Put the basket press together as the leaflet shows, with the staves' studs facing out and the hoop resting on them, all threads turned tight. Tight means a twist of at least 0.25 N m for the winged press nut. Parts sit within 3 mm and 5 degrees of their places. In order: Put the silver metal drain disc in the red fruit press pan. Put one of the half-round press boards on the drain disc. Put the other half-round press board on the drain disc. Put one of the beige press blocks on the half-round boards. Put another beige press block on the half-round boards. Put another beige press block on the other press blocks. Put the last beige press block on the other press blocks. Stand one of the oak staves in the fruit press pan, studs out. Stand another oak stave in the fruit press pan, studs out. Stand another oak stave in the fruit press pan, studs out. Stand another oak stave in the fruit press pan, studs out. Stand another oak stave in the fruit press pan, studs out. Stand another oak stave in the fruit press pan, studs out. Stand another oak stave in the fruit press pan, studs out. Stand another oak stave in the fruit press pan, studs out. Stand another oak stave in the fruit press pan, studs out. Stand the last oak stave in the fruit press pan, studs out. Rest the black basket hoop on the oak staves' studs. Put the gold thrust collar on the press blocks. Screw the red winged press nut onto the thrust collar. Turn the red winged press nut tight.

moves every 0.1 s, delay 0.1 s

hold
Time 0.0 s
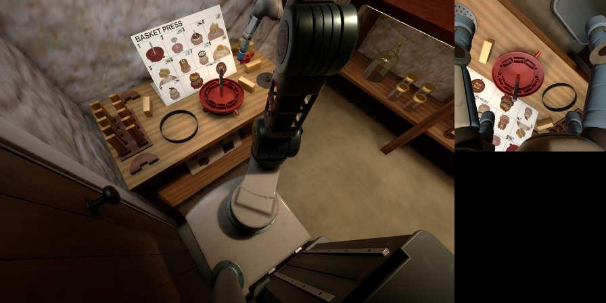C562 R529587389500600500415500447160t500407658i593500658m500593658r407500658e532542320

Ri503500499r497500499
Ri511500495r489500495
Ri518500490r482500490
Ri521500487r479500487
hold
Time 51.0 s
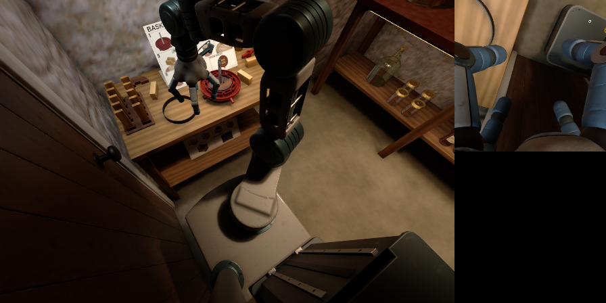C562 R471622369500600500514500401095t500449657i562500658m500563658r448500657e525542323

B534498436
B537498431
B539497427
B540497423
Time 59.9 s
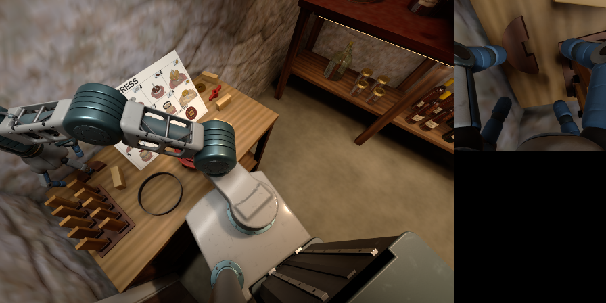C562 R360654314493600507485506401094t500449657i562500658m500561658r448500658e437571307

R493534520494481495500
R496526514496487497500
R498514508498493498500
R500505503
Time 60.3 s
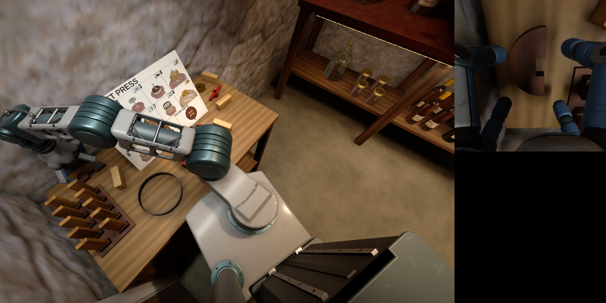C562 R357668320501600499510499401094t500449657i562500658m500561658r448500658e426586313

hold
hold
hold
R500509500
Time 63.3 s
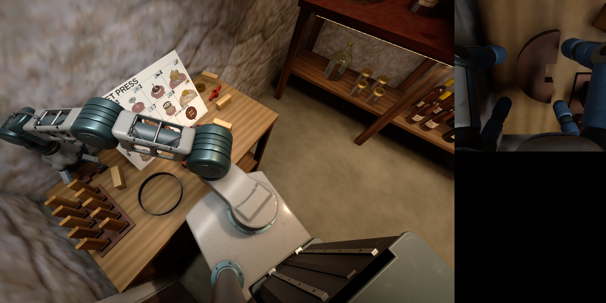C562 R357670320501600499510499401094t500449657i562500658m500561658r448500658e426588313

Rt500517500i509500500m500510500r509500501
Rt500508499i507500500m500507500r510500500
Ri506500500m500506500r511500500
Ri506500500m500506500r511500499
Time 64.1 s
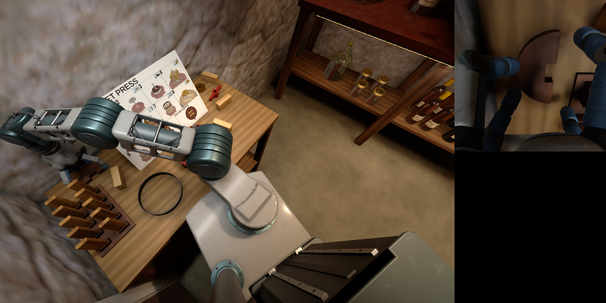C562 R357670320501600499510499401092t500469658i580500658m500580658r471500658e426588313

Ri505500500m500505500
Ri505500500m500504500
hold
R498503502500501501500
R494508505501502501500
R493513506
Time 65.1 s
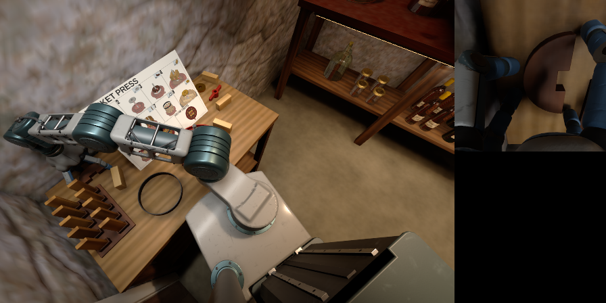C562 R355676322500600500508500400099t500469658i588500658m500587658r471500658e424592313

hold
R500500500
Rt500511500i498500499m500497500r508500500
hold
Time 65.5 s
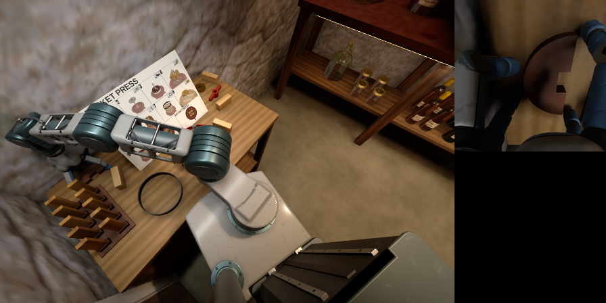C562 R355677322499600500508500400098t500470658i588500658m500587658r472500658e424592313

Ri497500500r507500500
Ri495500500m500497500
Ri494500500m500496500
hold
Ri494500500m500497499r501500500
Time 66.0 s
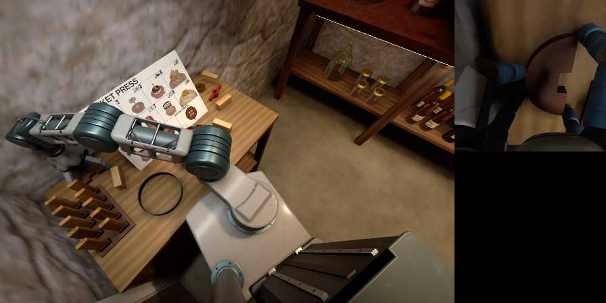C562 R355677322499600500508500400084t500479658i582500657m500583658r479500658e424592313

Rt500502499i492500501r502500499
Ri490500501m500497499r503500499
Ri489500501m500495500r504500498
Rt500503498i487500501m500491500r505500498
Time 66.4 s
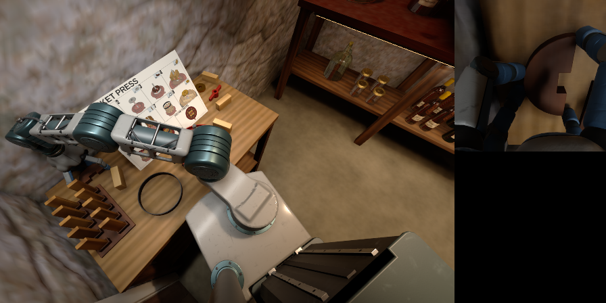C562 R355677322499600500508500400083t500479658i579500657m500581657r479500658e424592313

Rt500504498i487500502m500488502
hold
Rt500501500i500500501m500496502r501500500
R500495500t500502500i499500501m500494502
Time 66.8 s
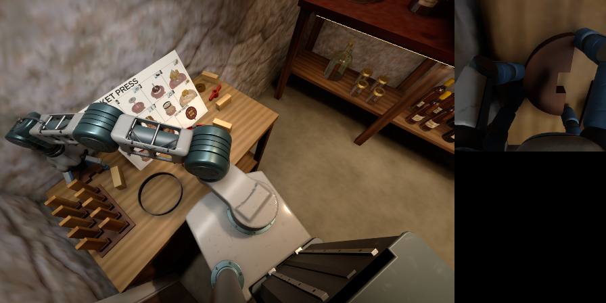C562 R355677322499600500508500400081t500479658i577500657m500579657r479500658e424592313

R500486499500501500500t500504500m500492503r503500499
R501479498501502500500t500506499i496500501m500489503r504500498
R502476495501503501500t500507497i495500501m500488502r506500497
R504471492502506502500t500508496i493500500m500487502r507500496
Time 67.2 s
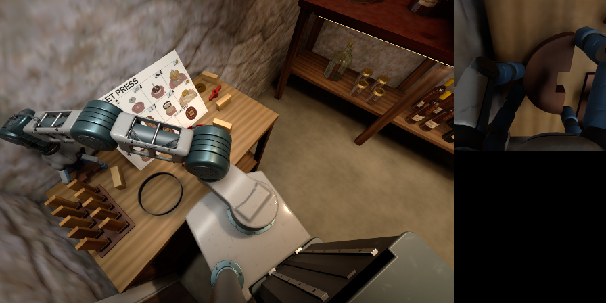C562 R355671322499600501506501400080t500479659i578500658m500578658r479500658e425589313

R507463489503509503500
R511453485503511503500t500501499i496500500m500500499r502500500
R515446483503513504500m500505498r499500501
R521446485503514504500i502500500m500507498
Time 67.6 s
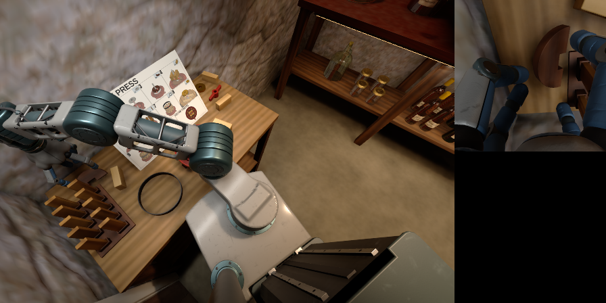C562 R358654317495600505493505400070t500483656i574500657m500572659r482500656e431578310

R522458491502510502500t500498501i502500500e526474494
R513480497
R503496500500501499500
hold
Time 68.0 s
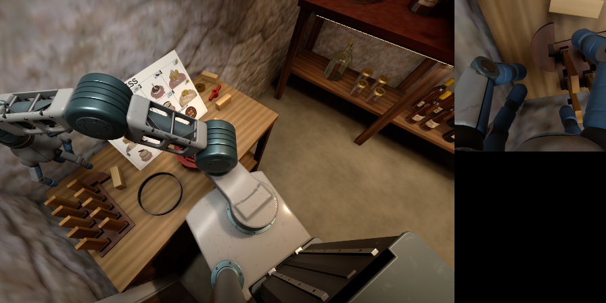C562 R365640314492599508481507402077t500480658i576500658m500577658r481500657e441566307

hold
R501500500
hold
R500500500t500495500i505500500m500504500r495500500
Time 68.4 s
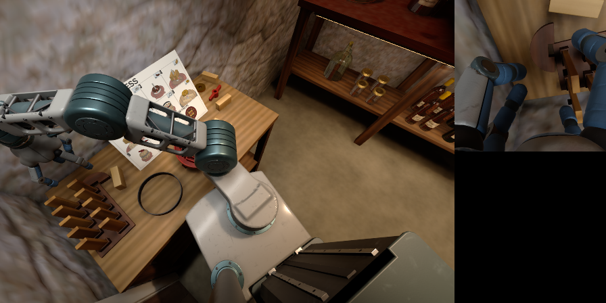C562 R365640313492599508481507402077t500480658i576500658m500577658r481500657e441566307

Rt500488499r493500499
Rt500487500r493500499
Rt500488500r492500500
Rr490500501
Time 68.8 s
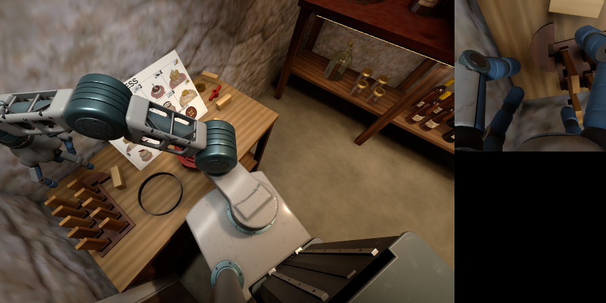C562 R365640314492599508481507402093t500468657i580500658m500580658r474500656e441566307

Rr490500501
hold
hold
hold
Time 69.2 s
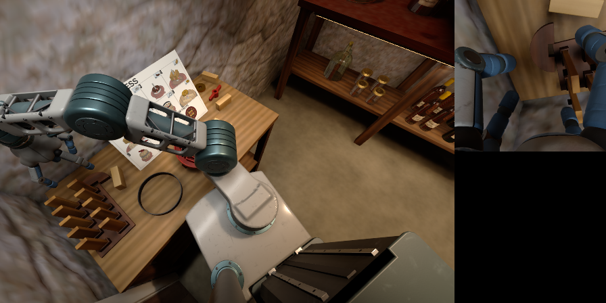C562 R365640314492599508481507402098t500463657i581500658m500580658r464500658e441566307

hold
R496510499497496497500
R492521498494491494500
R491530498493491493500
R494532499494493495500
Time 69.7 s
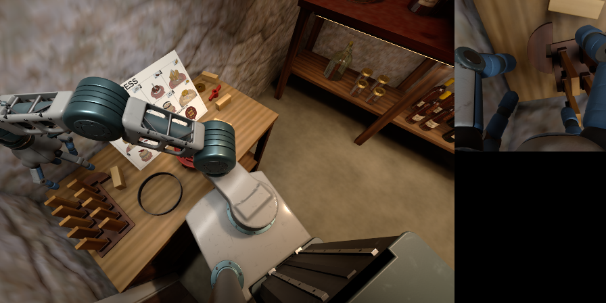C562 R363644313496600504487504401098t500463657i581500658m500580658r463500658e437570308

R497533499497496498500
R499534500
R500531500
R501526500
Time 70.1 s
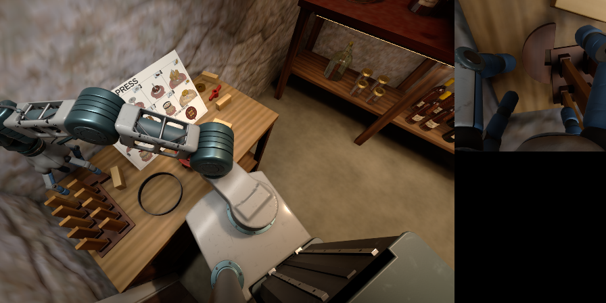C562 R361658312501600499494499400098t500463657i581500658m500580658r463500658e431578310

R501515500
R500505500
R500500501500500500500
hold
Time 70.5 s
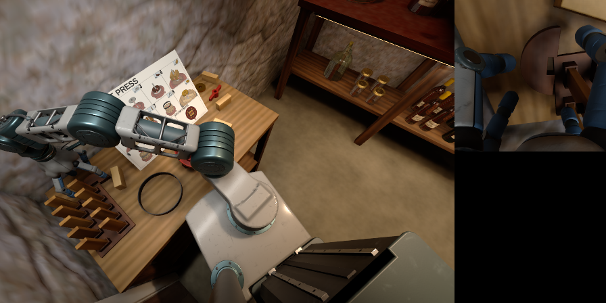C562 R362665312501600499494499400098t500463657i581500658m500580658r463500658e431581311

hold
R500509500
R501518500499501500500
R501521500
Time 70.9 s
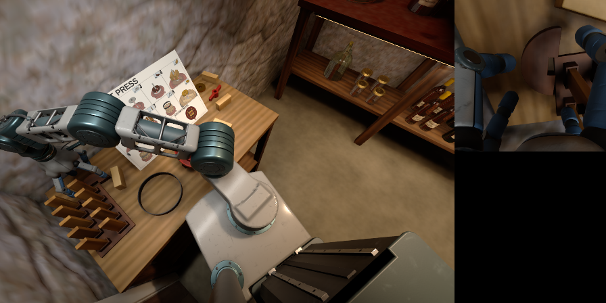C562 R361668312501600499494499400098t500463657i581500658m500580658r463500658e430582311

R500518501
R500513500
R499508500
R499504502
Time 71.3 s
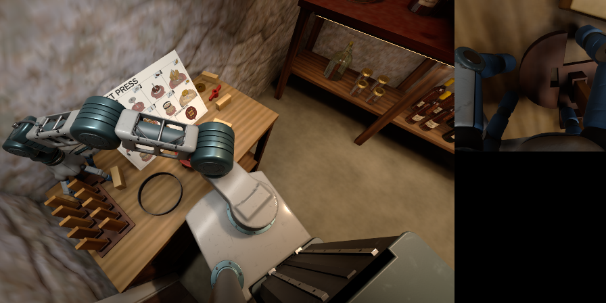C562 R362674312501600498493498400098t500463657i581500658m500580658r463500658e429585311

R497501504
R496500505
R494500506
R493500508
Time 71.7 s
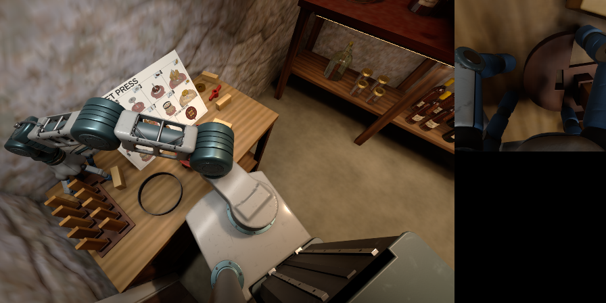C562 R361675314501600498493498400098t500463657i581500658m500580658r463500658e428586312

R493501509
R493501508
R494500507
R496501505
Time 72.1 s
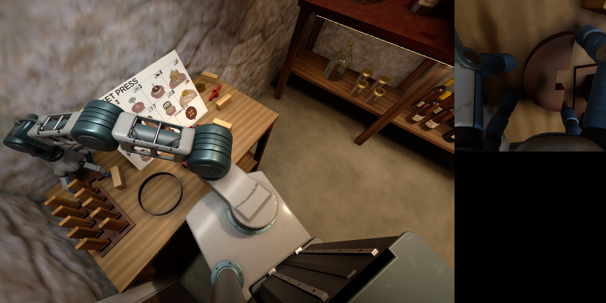C562 R357676317501600498493498400098t500463657i581500658m500581658r463500658e425590313

R498501503
R500502501
R501503499
hold
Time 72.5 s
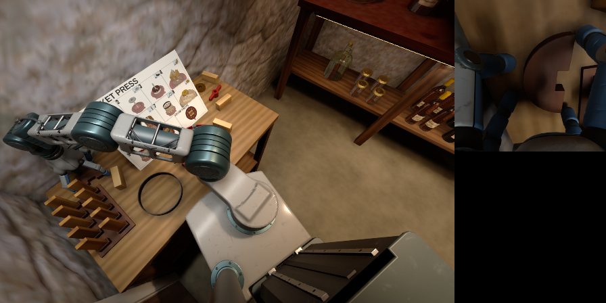C562 R356676318501600498493498400098t500463657i581500658m500581658r463500658e425590313

hold
hold
Rt500513501i496500500m500496500r506500502
hold
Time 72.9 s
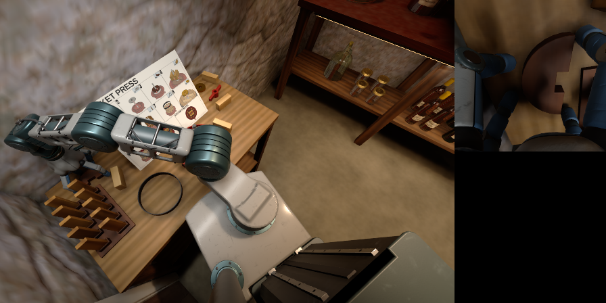C562 R357677318501600498493498400098t500463658i581500658m500581658r463500658e425590313

Rt500514500r507500501
Rr509500499
Rt500508498i499500500r510500498
Rt500510496i498500500m500497500r509500499
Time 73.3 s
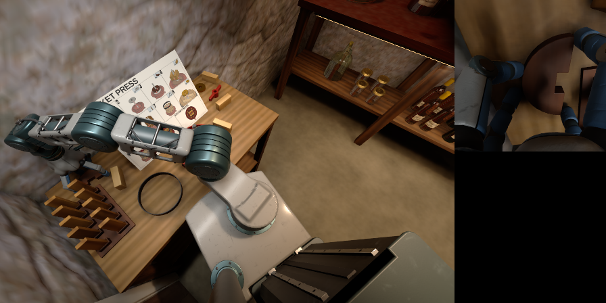C562 R357677318501600498493498400082t500478659i578500657m500578657r474500658e425590313

Rt500511495i497500500m500496500r506500499
Rt500512495i496500500m500493501r505500499
Rt500511495i494500501m500490502r506500498
Ri493500501m500486503r507500498
hold
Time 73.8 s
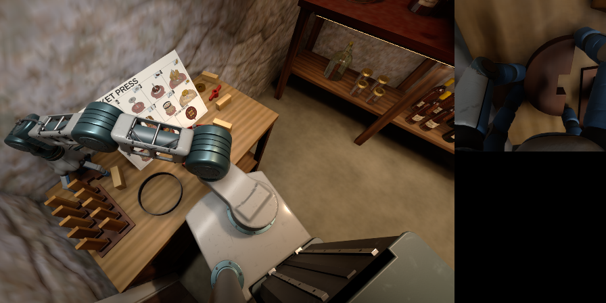C562 R357677318501600498493498400080t500481657i578500657m500580657r479500658e425590313

hold
Rt500499500i498500501m500496500r501500499
R501492500501501500500t500498500i497500501m500493500r502500498
R502477499501504500500i495500502m500491501r503500497
R506460498502510501500t500501499i493500502m500489501r505500497
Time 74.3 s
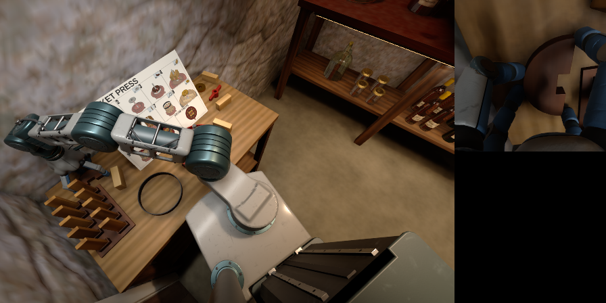C562 R357676318501600499493499400082t500478658i579500657m500579657r478500658e425590312

R511447496503517503500t500503499i492500502m500488502r507500497e522466497
R519442496504522503500t500506498i491500501m500487502r509500497
R526441497504524503500
R533447499502521502500
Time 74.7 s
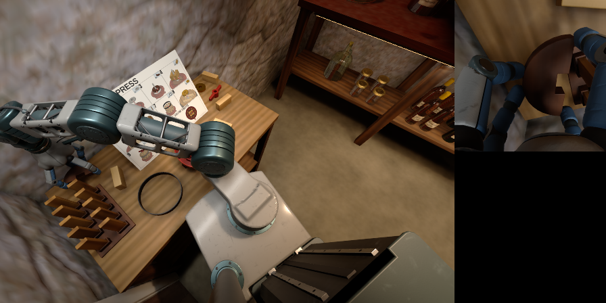C562 R361656317497600503471502404080t500478658i578500658m500577657r478500658e433576311

R541455502500515501500t500503499i499500499m500500501r504500499
R550467508499507499500t500504499i498500499m500499501r505500499
R556478512498499497500t500506499i497500499r507500498
R559488517496491496500t500507498i495500500m500496501r509500497
